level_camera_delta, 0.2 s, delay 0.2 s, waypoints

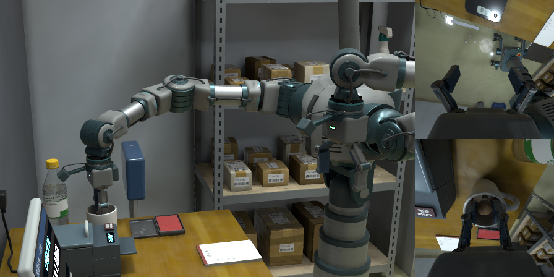R -278 610 1370, 0 100 1, -40 -1 92, 30. L 256 383 1015, 0 100 0, -45 0 89, 96. Base. Camera 694, 0 28 96, 100 0 0

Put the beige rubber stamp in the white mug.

R499502500500500500490 L499501499 B500500500
